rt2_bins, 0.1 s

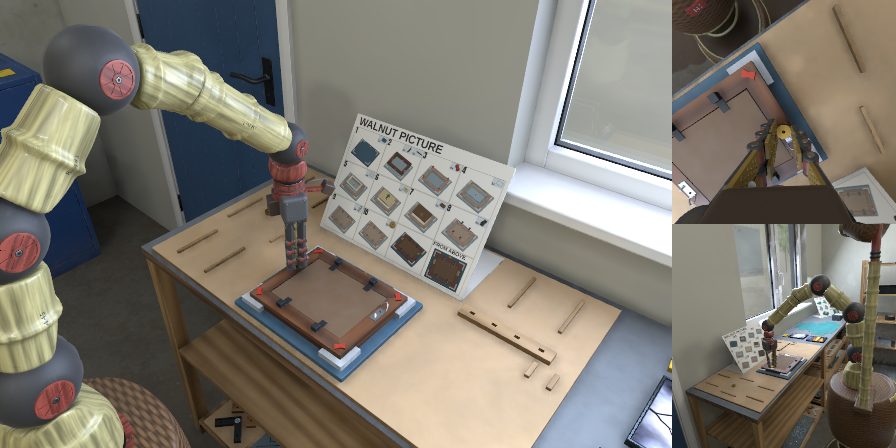R 581 49 858, 0 1 -100, 51 86 0, 22. Camera -37 -628 1597, 61 54 -58, 66 -75 -2

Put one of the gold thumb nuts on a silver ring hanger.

0 128 128 128 128 128 86 231
